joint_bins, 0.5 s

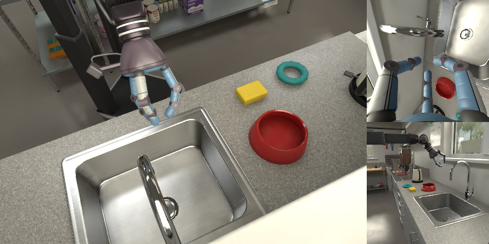R joints 51 151 151 0 -50 -160, 619 -699 508, 41 -50 -76, -18 77 -61, 29, tips 0 -25 146, 19 11 146, -19 11 146. Torso joints 956. Camera 799 -944 917, -25 50 -83, 93 37 -6

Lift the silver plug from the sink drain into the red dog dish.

128 128 128 128 128 128 58 128 128 128 128 128 128 128 128 128 105
